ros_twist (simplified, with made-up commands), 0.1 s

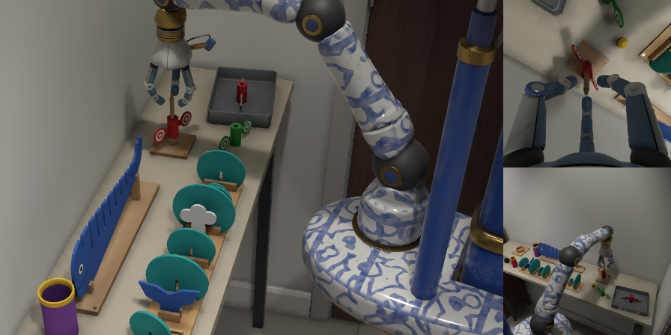R 587 4 136, 0 0 -100, -34 94 -1, 36, tips 0 -26 146, 22 13 147, -23 13 146. Base. Camera -233 1362 1135, 33 -73 -60, -90 -44 3

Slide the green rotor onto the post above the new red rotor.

twist: {linear: {x: -0.043, y: -0.023, z: 0.125}, angular: {x: 0.00, y: 0.00, z: 0.00}}
gripper: {position: 0.036}
thumb: {thumb_x: 0.000, thumb_y: 0.000, thumb_z: 0.000}
index: {index_x: 0.000, index_y: 0.000, index_z: 0.000}
middle: {middle_x: 0.000, middle_y: 0.000, middle_z: 0.000}
cmd_vel: {linear: {x: 0.000, y: 0.000}, angular: {z: 0.00}}
